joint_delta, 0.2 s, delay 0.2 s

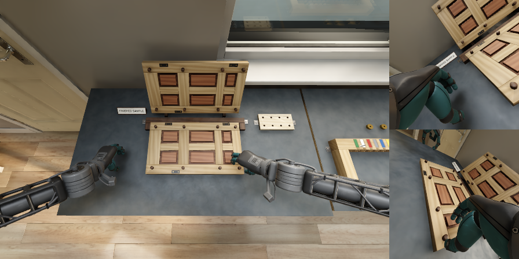R joints 61 75 -109 132 23 -30 40, 324 -194 82, 0 0 -100, 68 74 0, 46, tips 15 16 124, 24 77 125, 7 77 125, -10 40 66. L joints 38 86 -87 132 9 -47 83, 350 320 84, -3 0 -100, -100 1 3, 50, tips 15 -14 124, 24 -79 125, 7 -79 125, -10 -41 66. Torso joints 428. Base. Head 0 69. Camera 216 0 786, 36 0 -93, 0 -100 0

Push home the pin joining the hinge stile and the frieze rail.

R438608543507393508673499t500499500i500499500m500501501r500500500 L474604489476429629554499t500500500i500500500m500500500r500500500 B500500500 E500500
